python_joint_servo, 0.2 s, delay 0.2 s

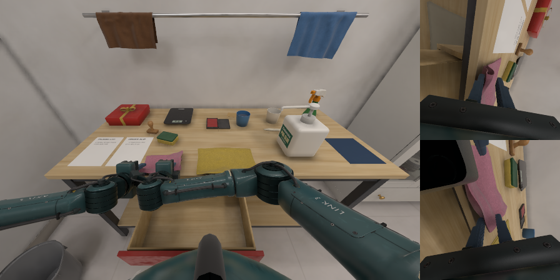R joints 66 -10 -96 84 9 -93 7, 483 146 786, 84 1 -54, 54 0 84, 24. L joints 63 70 -95 129 0 -60 1, 478 265 786, 85 0 -53, 53 -1 85, 25. Torso joints 276. Base. Head 0 38. Camera 116 0 1217, 79 0 -62, 0 -100 0
right.servo_j([1.144, -0.179, -1.677, 1.473, 0.156, -1.627, 0.117])
right.gripper.move(0.024)
left.servo_j([1.102, 1.215, -1.664, 2.258, 0.001, -1.045, 0.026])
left.gripper.move(0.025)
torso.move(0.276)
base.move(0.000, 0.000, 0.000)
head.move(-0.001, 0.663)

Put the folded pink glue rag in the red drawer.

right.gripper.move(0.014)
left.gripper.move(0.016)
